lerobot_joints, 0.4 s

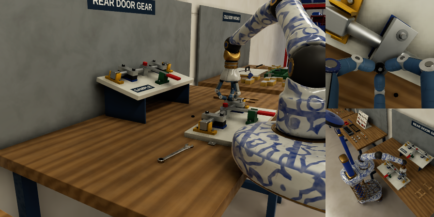R joints 67 54 29 74 -27 59 -125, 423 -441 69, 1 0 -100, -1 100 0, 19, tips 0 -17 132, 15 9 133, -15 8 132. Torso joints 579. Base. Camera -4 796 376, 52 -81 -26, -84 -54 0
{"j1.pos": 67.4, "j2.pos": 54.1, "j3.pos": 29.1, "j4.pos": 73.9, "j5.pos": -27.1, "j6.pos": 58.6, "j7.pos": -124.9, "grip.pos": 13, "thumb_x.pos": 0.0, "thumb_y.pos": -17.0, "thumb_z.pos": 132.1, "index_x.pos": 15.4, "index_y.pos": 8.9, "index_z.pos": 132.7, "middle_x.pos": -14.8, "middle_y.pos": 8.4, "middle_z.pos": 132.2, "t1.pos": 578.9, "forward.pos": 0.0, "left.pos": 0.0, "turn_left.pos": 0.0}

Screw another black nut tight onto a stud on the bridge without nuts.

{"j1.pos": 71.4, "j2.pos": 56.0, "j3.pos": 36.8, "j4.pos": 74.1, "j5.pos": -34.5, "j6.pos": 60.5, "j7.pos": -160.8, "grip.pos": 13, "thumb_x.pos": 0.0, "thumb_y.pos": -17.0, "thumb_z.pos": 132.1, "index_x.pos": 15.7, "index_y.pos": 8.5, "index_z.pos": 132.5, "middle_x.pos": -14.9, "middle_y.pos": 8.5, "middle_z.pos": 132.1, "t1.pos": 579.0, "forward.pos": 0.0, "left.pos": 0.0, "turn_left.pos": 0.0}
